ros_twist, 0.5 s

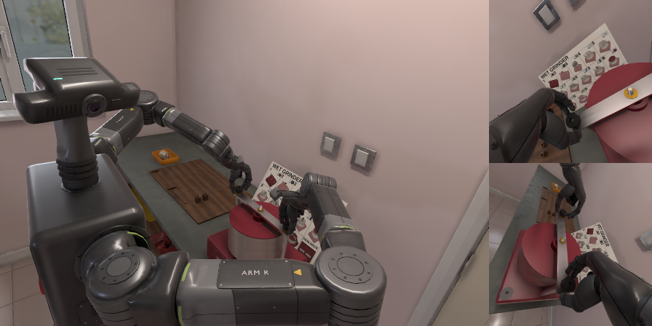R 502 -106 288, 0 -1 -100, 44 90 -1, 38, tips 15 20 125, 24 73 125, 6 73 125, -10 40 66, -21 39 60. L 497 147 289, 1 0 -100, -100 -9 -1, 38, tips 15 -20 124, 23 -74 126, 6 -73 125, -10 -41 66, -22 -39 60. Base. Camera -46 -549 812, 56 71 -43, 80 -59 8

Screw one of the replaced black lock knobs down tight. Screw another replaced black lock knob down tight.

right_twist: {linear: {x: 0.002, y: -0.004, z: -0.002}, angular: {x: 0.00, y: 0.02, z: 1.98}}
right_gripper: {position: 0.027}
right_thumb: {thumb_x: 0.000, thumb_y: 0.012, thumb_z: 0.000}
right_index: {index_x: -0.002, index_y: -0.010, index_z: 0.000}
right_middle: {middle_x: 0.000, middle_y: -0.011, middle_z: 0.000}
right_ring: {ring_x: 0.000, ring_y: 0.000, ring_z: 0.000}
right_little: {little_x: 0.000, little_y: 0.000, little_z: 0.000}
left_twist: {linear: {x: 0.000, y: -0.003, z: -0.001}, angular: {x: -0.01, y: 0.00, z: 1.97}}
left_gripper: {position: 0.027}
left_thumb: {thumb_x: 0.000, thumb_y: -0.010, thumb_z: 0.000}
left_index: {index_x: 0.000, index_y: 0.014, index_z: -0.002}
left_middle: {middle_x: 0.000, middle_y: 0.011, middle_z: 0.000}
left_ring: {ring_x: 0.000, ring_y: 0.000, ring_z: 0.000}
left_little: {little_x: 0.000, little_y: 0.000, little_z: 0.000}
cmd_vel: {linear: {x: 0.000, y: 0.000}, angular: {z: 0.000}}
